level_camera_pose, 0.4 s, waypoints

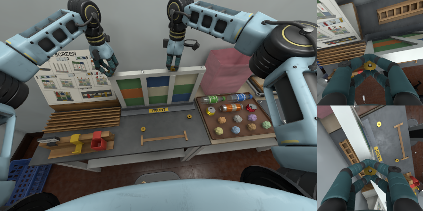R 70 337 464, 0 100 0, -27 0 -96, 0, tips 19 -5 130, 19 3 129, -19 6 129, -19 -2 129. L -226 338 430, -1 100 0, 100 1 -9, 0, tips 19 2 129, 19 -6 130, -19 -3 129, -19 4 130. Base. Head -6 55. Camera 659, 0 82 57, 100 0 0
R518584366500600500473500404000t500500500i500500500m500500500r500500500 L443585358499600500600501491000t500500500i500500500m500500500r500500500 B500500500 E500500

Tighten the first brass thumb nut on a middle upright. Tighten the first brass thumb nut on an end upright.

R517584366500600500401500483000t499509496i500490495m500487494r500508495 L443584357500600500534500406000t499496498i500513493m500510495r500486493
